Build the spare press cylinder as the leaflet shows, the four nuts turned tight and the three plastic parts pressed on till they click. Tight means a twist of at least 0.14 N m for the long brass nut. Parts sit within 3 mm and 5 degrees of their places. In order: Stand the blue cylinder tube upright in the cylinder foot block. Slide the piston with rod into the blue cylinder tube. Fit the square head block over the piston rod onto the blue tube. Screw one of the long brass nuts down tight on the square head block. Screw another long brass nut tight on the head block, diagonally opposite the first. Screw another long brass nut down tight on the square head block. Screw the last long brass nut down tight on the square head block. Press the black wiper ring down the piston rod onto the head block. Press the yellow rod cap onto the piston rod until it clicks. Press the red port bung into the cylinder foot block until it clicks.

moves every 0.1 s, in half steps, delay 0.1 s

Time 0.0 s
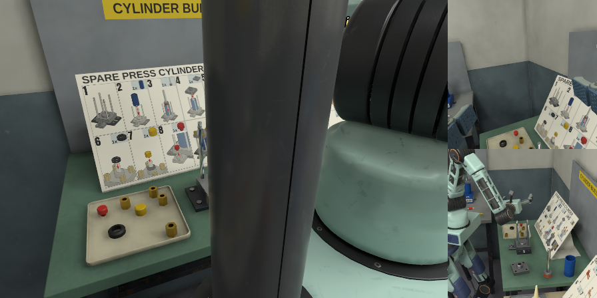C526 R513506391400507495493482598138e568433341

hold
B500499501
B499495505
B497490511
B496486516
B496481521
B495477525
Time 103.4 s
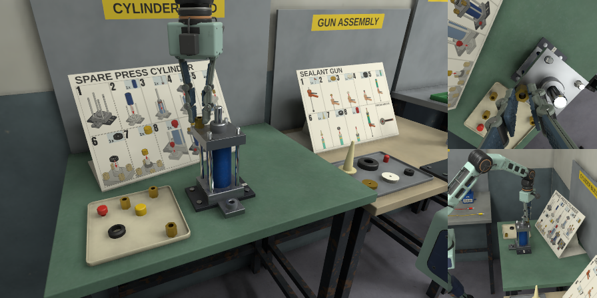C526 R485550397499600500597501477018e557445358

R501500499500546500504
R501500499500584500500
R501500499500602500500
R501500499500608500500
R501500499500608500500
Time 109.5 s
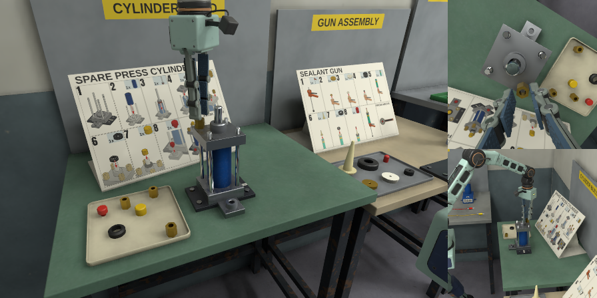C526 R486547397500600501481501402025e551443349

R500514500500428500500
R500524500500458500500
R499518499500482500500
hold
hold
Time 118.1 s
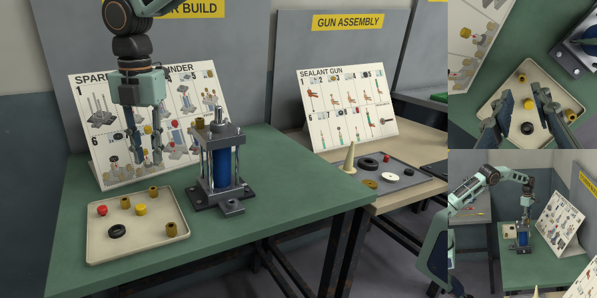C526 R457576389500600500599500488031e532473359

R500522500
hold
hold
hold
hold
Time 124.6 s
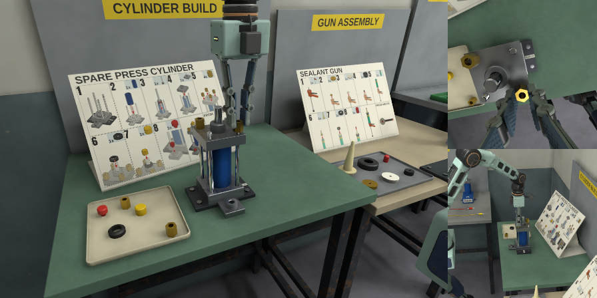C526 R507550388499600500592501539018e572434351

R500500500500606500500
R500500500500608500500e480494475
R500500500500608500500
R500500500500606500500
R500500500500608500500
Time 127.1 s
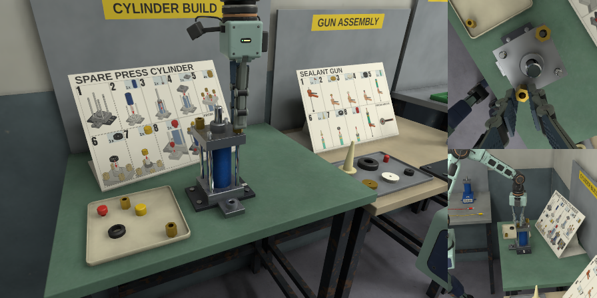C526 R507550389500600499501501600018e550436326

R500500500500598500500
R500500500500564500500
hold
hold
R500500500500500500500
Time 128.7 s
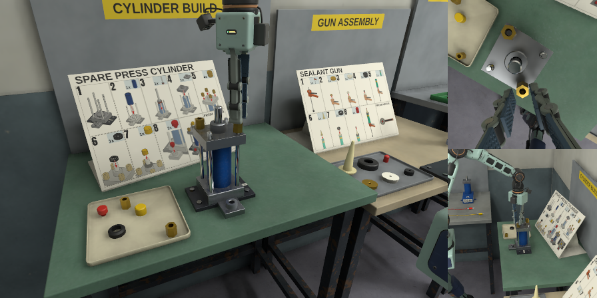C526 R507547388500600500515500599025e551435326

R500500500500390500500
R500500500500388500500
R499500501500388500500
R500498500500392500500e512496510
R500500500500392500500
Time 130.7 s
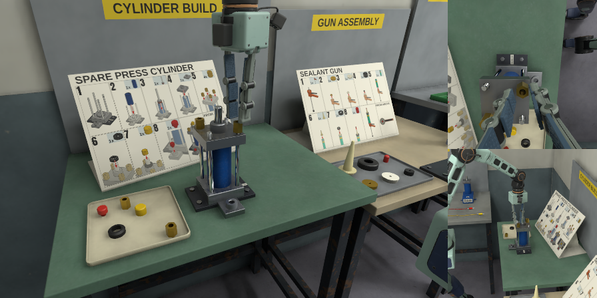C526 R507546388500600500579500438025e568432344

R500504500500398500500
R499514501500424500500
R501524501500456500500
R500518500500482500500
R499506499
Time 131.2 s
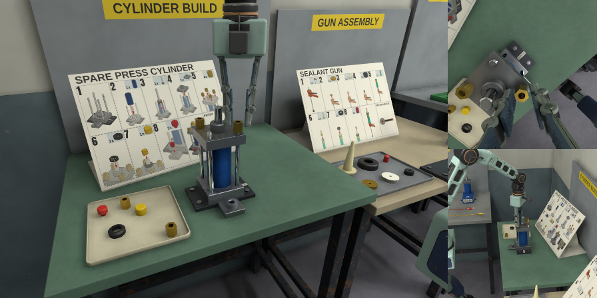C526 R507550389500600500600500493025e569433347

R500500500500500500500
R500500500500500500488
R500500500
hold
hold
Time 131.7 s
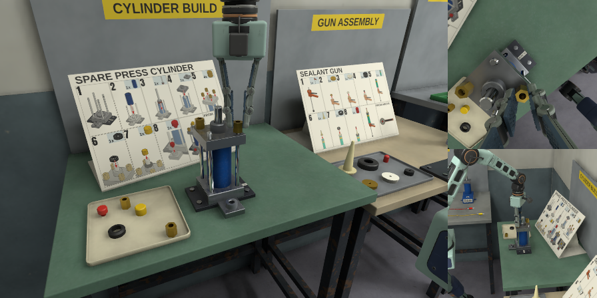C526 R507550389500600500600500493019e569433347

hold
R501500499500500500493
R501500499500508500500
R501500499500546500504
R501500499500586500500
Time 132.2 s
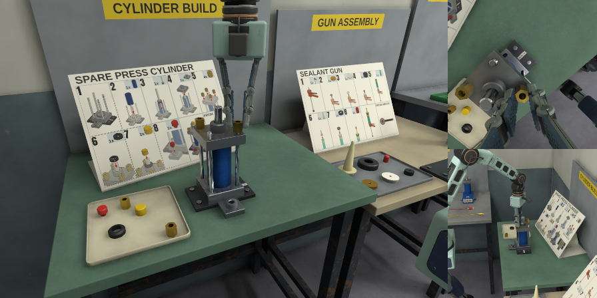C526 R507550389500600500598501478018e568433347

R501500499500604500500
R501500499500608500500
R500500500500610500500
R500500500500602500500
R500500500500578500500
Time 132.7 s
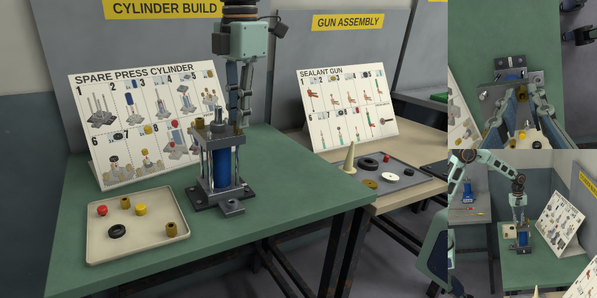C526 R507550388500600500535500406018e565433342

R500500500500552500500
R500500500500538500500
R500500500500534500500
R500500500500534500500
R500500500500540500500
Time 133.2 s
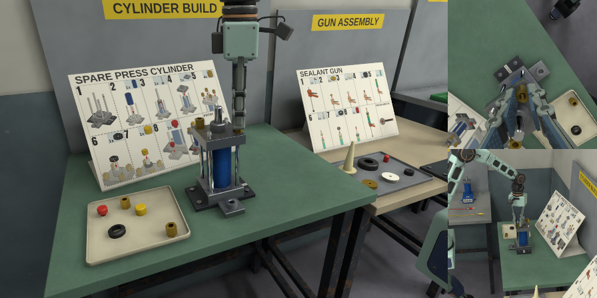C526 R507550388500600500495500400018e563433341

R500500500500566500500
R500500500500594500500
R500500500501606501500
R500500500501608501500e481500477
R500500500500610500500
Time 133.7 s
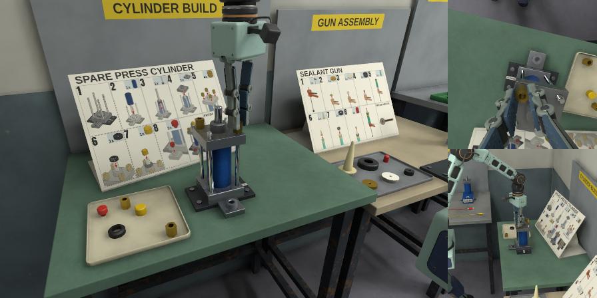C526 R507550388500600500422500438018e560433336

R501500501500608500500
R501500501500608500500
R501500501500608500500
R501500501500608500500
R501500501500608500500
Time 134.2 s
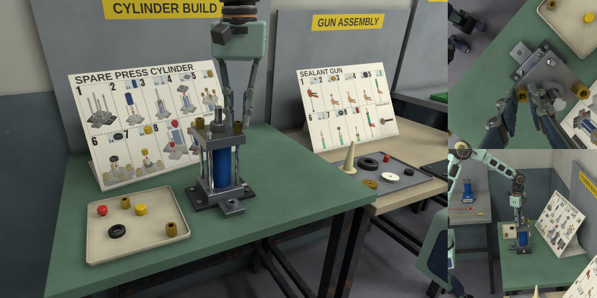C526 R507550388500600500406500535018e555434332

R501500501500606500500
R501500501500608500500
R503500500501608499500
R503500500500608500500
R503500500500606500500e474512475
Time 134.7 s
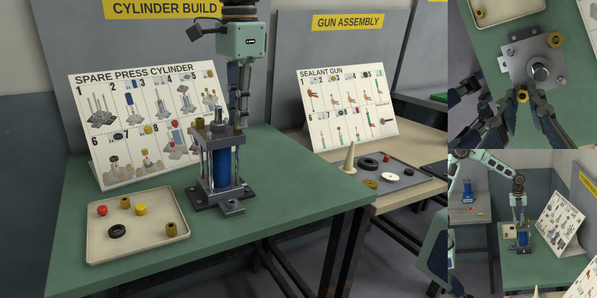C526 R507550389500600500481500598018e550435327

R501500499500608497500
R501500499500606497500
R501500499500600500500
R501500499500562500500
R501500499499522499500
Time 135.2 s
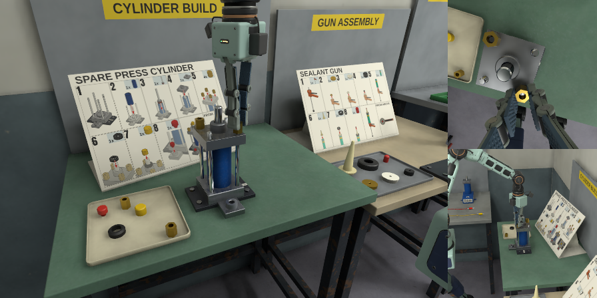C526 R507550389500600500564500577018e544439321

hold
hold
R501500499500500500510
R501500499500500500507
hold
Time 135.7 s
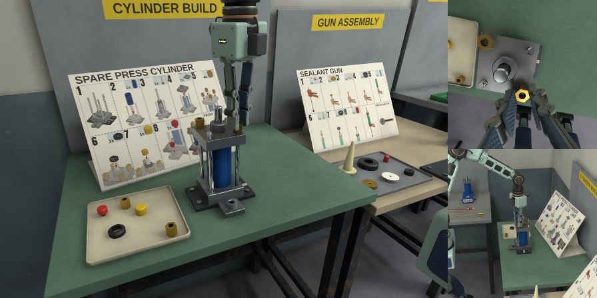C526 R507550388500600500565500576029e544439321

hold
R500492500499492499500
R500478500500482500500
R500478500500456500500
R500488500500420500500
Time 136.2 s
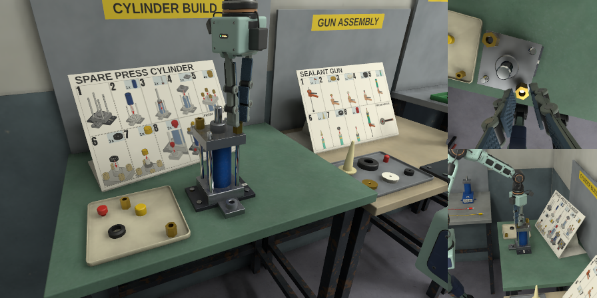C526 R507547388500600499551500586025e546437322

R499498501500398500500
R500500500500390500500
R500500500500392500500
R500500500500390500500
R499500501500390500500
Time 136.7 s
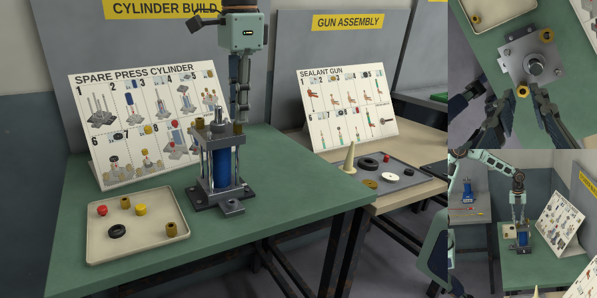C526 R507547388501600500454500589025e553434327

R500500500500390500500
R500500500500390500500
R500500500500390500500
R500500500500392500500
R500500500499392499500
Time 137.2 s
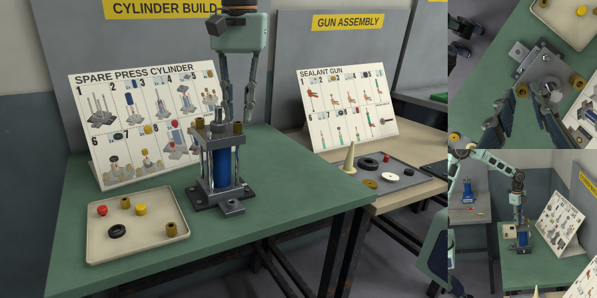C526 R507547389500600501400500505025e558432332

R501500499499388499500
R500500500500390500500e512498510
R500500500500392500500
R500500500500390500500
R501500501499390499500
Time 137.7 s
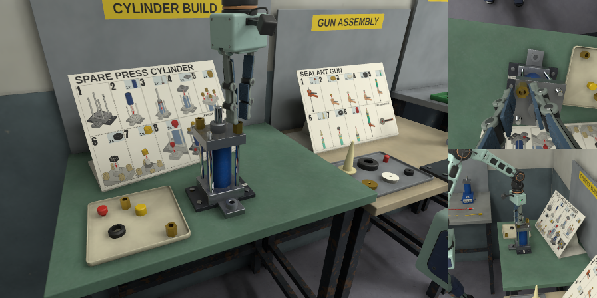C526 R507547388500600501446501416025e562432336

R501500501499390499500
R500500500500388500500
R500500500499390501500
R500500500500390500500
R500500500500390500500
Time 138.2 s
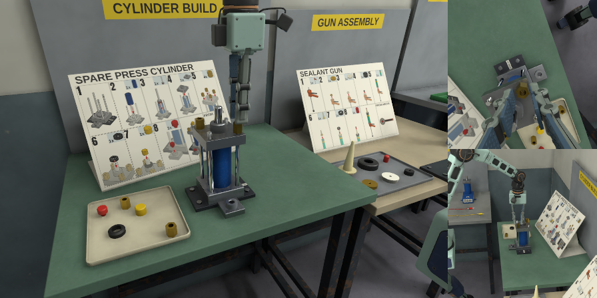C526 R507547389499600500546500411025e566432341

R500500497500390500500
R500500500500390500500
R500508500500408500500
R500520500500440500500e497506511
R500522500500470500500
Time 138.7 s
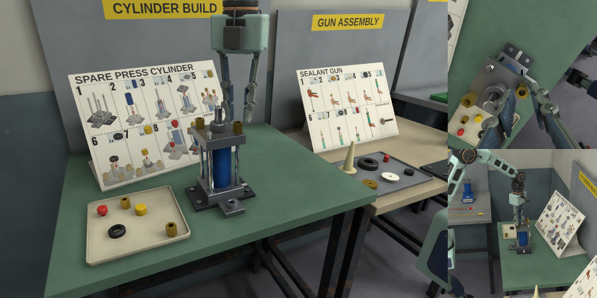C526 R507549388500600500598500478025e568433345

R500512500
hold
hold
R500500500500500500488
hold
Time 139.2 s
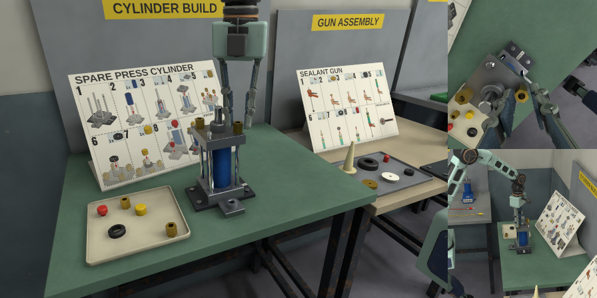C526 R507550388500600500598500482023e568433346

hold
hold
hold
R501500499500500500493
R501500499500508500500
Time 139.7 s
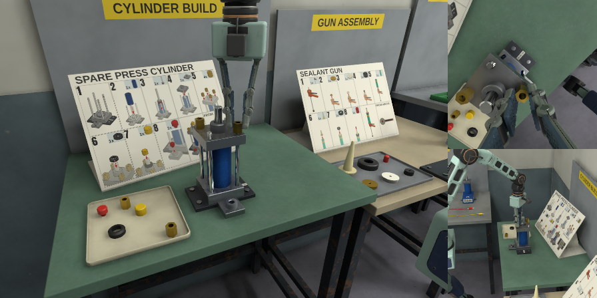C526 R507550389499600500598501482018e568433346

R501500499500546500504
R501500499500586500500
R500500500500604500500
R500500500500610500500
R500500500500610500500
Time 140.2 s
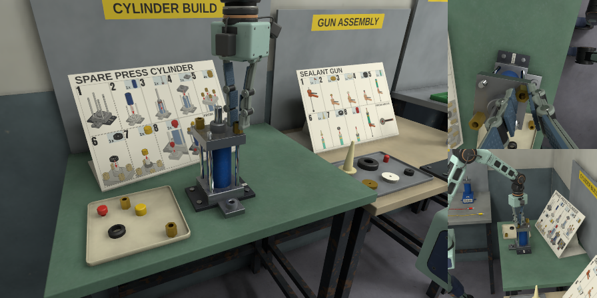C526 R507550388499600500560501420018e565433343

R500500500500610500500
R500500500500610500500
R500500500500608500500
R500500500500610500500
R500500500500606500500e481502480
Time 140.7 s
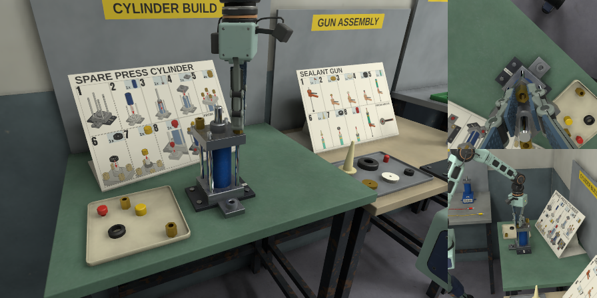C526 R507550388500600500463500407018e561433338

R500500500500608500500
R500500500500608500500
R501500501500610500500
R501500501500610500500
R501500501500608500500
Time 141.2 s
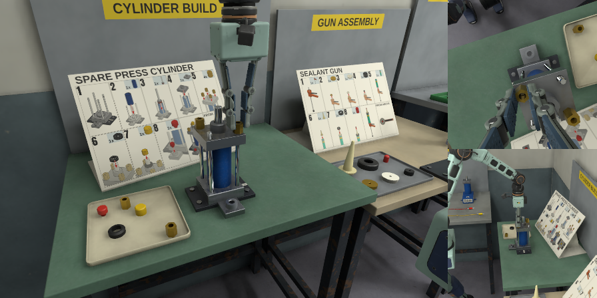C526 R507550388500600500401500484018e556434333

R501500501500608500500
R501500501501608499500
R501500501501608499500e477506475
R503500500501608499500
R503500500501606499500
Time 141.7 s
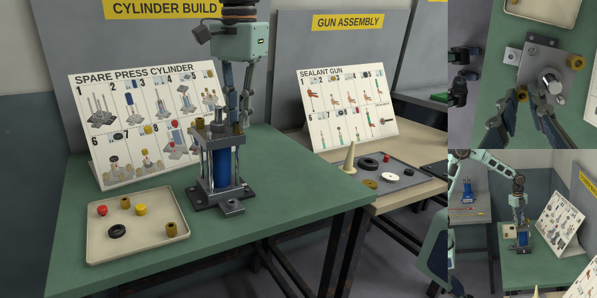C526 R507551388500600500435500576018e551435328

R503500500500608500500
R501500499500608500500
R501500499501608499500
R501500499501608499500
R501500499500606500500e471518472
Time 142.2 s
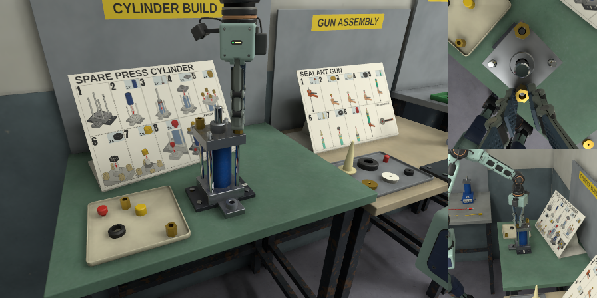C526 R507551389500600500532500595018e545438323

R501500499500600500500
R501500499499562499500
hold
hold
hold
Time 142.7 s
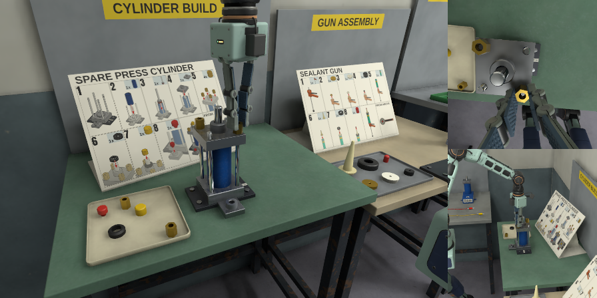C526 R507551389500600499572501569018e541441319

R501500499500500500510
R501500499500500500507
hold
hold
R500492500500492500500
R500480500500482500500
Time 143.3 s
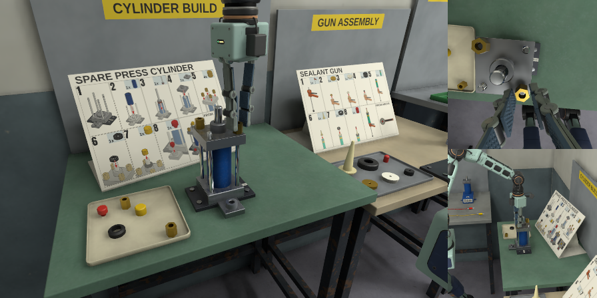C526 R507550388500600500572501569025e542440319

R500478500500456500500
R500488500499420499500
R500496500500398500500
R500500500500392500500
R500500500500392500500
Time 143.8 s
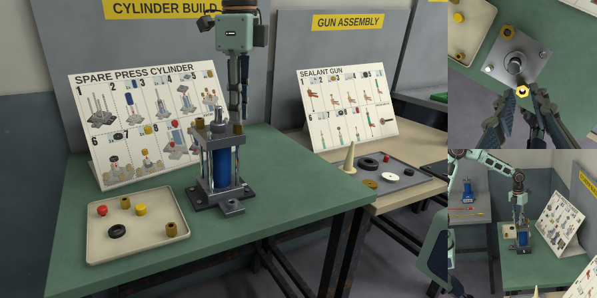C526 R507547388500600499515501599025e548436323

R499500501500388500500
R500500500500390500500
R500500500500390500500
R501500501500390500500
R501500501500390500500
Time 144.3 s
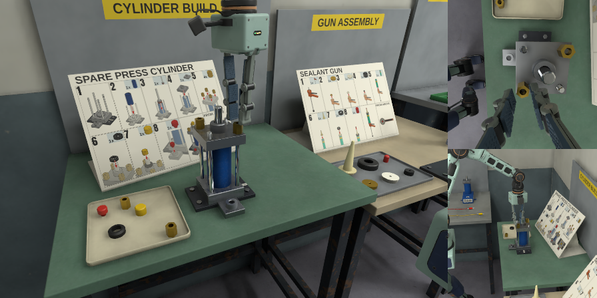C526 R507547388501600500422500563025e554434329

R500500500500390500500
R500500500500390500500
R500500500500390500500
R500500500499390499500e512498513
R500500500499390499500
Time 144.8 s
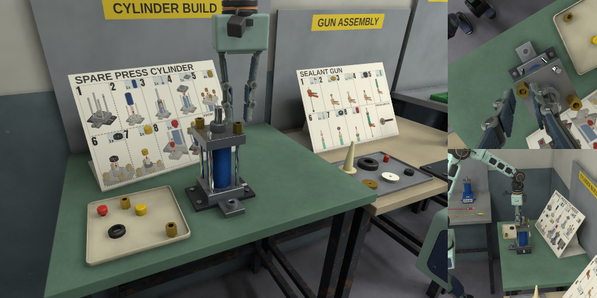C526 R507547389500600501407500464025e559432333

R500500500500390500500
R500500500499390501500
R501500499500390500500
R500500500500392500500
R500500500500390500500
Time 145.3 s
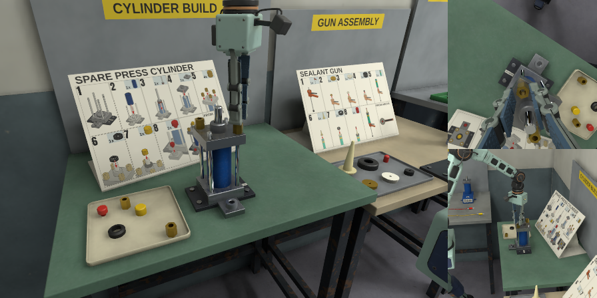C526 R507547388499600501485501401025e563432338

R499500501500390500500
R500500500500390500500
R500500500500390500500e508500512
R500500500500390500500
R500508500500408500500
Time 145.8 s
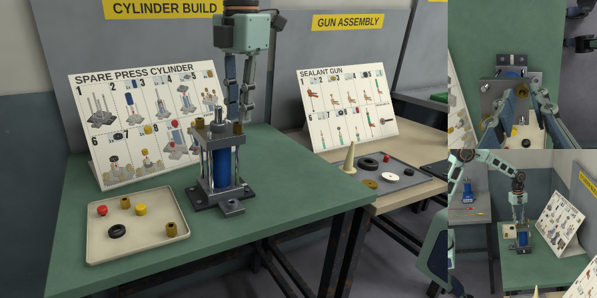C526 R507547389499600500578501438025e567432342

R501520501500442500500
R500522500500470500500
R500512500
hold
R499500499500500500500
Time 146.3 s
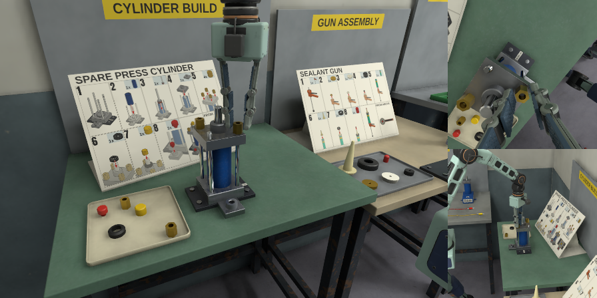C526 R507551389499600500596501472025e566433345

R499500499500500500488
hold
hold
hold
hold
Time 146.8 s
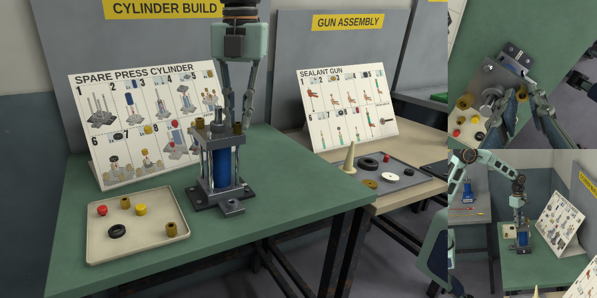C526 R507551388499600500596501472019e566433345

R501498501500500500493
R501498501500508500500
R501500501500546500504
R501500501500586500500
R501500501500604500500
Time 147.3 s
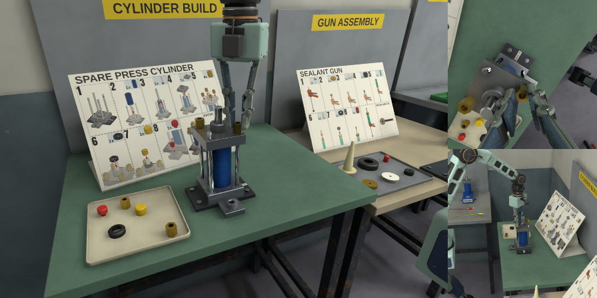C526 R507551388499600500587501450018e565433343

R501500501500608500500
R501500501500608500500
R501500501500608500500
R501500501500610500500
R501500501500610500500
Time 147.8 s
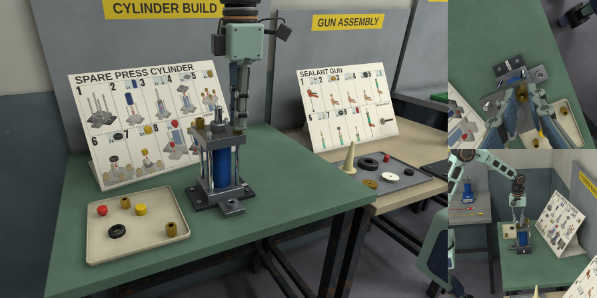C526 R507551388499600500503500400018e561433339

R501500501500608500500e481502477
R503500500500604500500
R501500499500578500500
R501498499500550500500
R501498501500538500500
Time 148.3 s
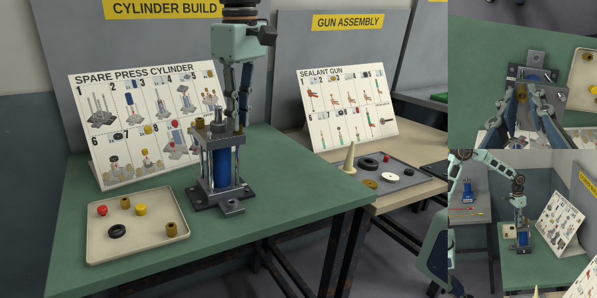C526 R507551388500600501425500434018e558433334

R501498501500536500500
R501498499500534500500
R501498499500540500500
R501500499500566500500
R501500499500592500500
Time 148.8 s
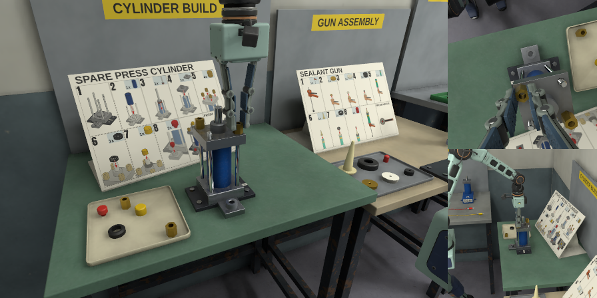C526 R507551389500600501405500467018e556434333

R501500499500604500500
R501500499500610500500
R501500499500610500500
R501500499500608500500e475510477
R501500499500606500500
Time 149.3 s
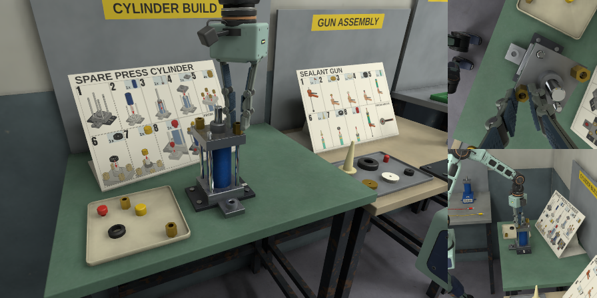C526 R507551389500600500421500562018e550436328

R501500499500608500500
R501500499500608500500
R501500499500608500500
R501500499500608500500
R501500499500610500500
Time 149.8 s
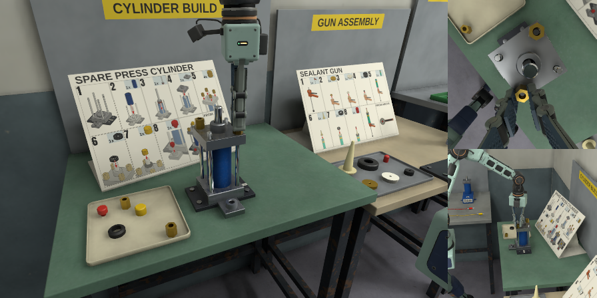C526 R507551389500600500512500599018e544439322

R500500500500608500500e468522472
R500500500500600500500
R500498500499560499500
R500498500499520499500
hold
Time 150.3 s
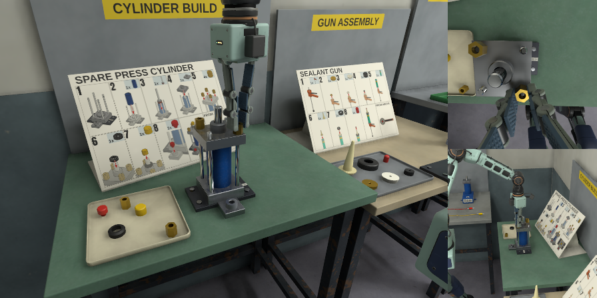C526 R507551389500600499579501561018e539443317

R500498500500500500500
R500498500500500500510
R500498500500500500507
hold
hold
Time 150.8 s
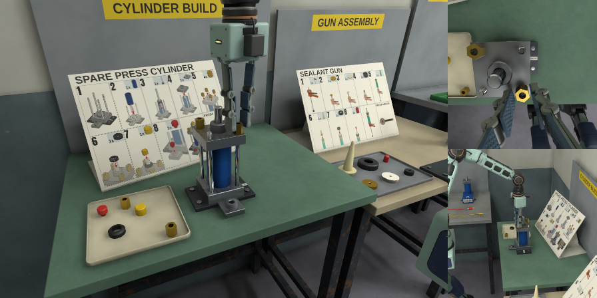C526 R507551389500600499579501561025e539443317

R500498500500498500500
R501488499500488500500
R501478499500472500500
R500482500500440500500
R500494500500412500500
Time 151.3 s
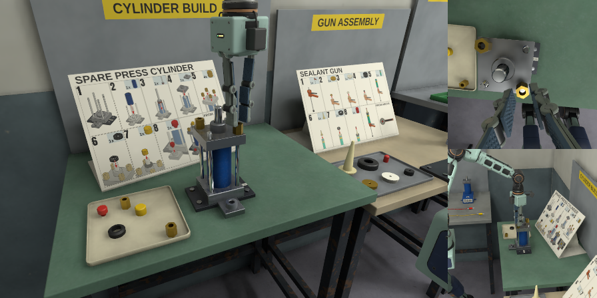C526 R507547388500600499562501579025e542440318

R499500501500398500500
R500500500500396500500
R500500500500394500500
R500498500500396500500
R500500500500398500500
